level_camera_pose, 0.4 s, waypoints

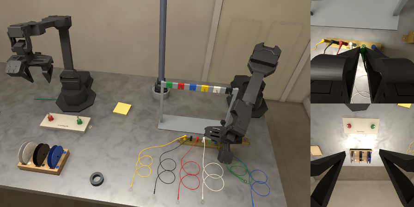R -447 566 711, 2 100 0, 100 -2 -7, 66. L 256 809 620, -17 86 48, 97 23 -6, 8. Camera 889, 0 70 72, 100 0 0
R388641428502600500600498493066 L564702405483586548597523494008

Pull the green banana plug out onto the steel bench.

L566701400475590537573543446000
